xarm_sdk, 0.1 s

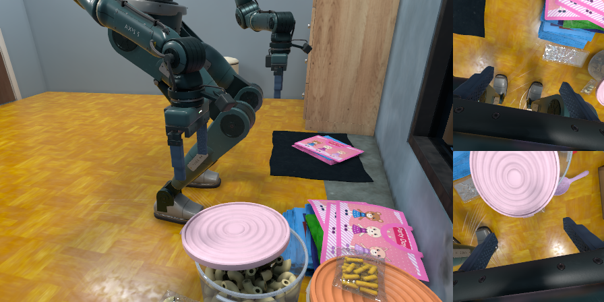R 142 -478 422, 0 0 -100, -7 -100 0, 110. L 290 -2 466, 0 0 -100, 0 -100 0, 110. Camera 335 -1003 690, -20 89 -41, 98 21 -2
right.set_servo_cartesian([142.0, -478.1, 422.3, -180.0, -0.1, -4.1])
right.set_gripper_position(850)
left.set_servo_cartesian([289.9, -2.0, 466.1, -180.0, 0.0, 0.0])
left.set_gripper_position(850)

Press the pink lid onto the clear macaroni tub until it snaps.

right.set_servo_cartesian([159.9, -473.2, 412.3, -180.0, -0.1, -13.1])
left.set_servo_cartesian([292.0, 16.7, 474.1, -180.0, 0.0, 0.0])
